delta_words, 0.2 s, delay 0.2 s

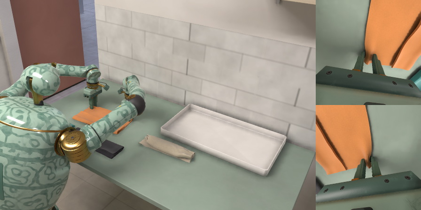R -130 957 1502, -5 100 -7, 50 8 86, 17. L -353 957 1626, -4 100 -6, -47 -8 -88, 22. Base. Camera 972, 1 50 87, 100 -2 0

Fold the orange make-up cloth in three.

R left 2 down 3 near 4 tipaway 0 close 9 L left 2 down 2 near 4 tipaway 0 close 11
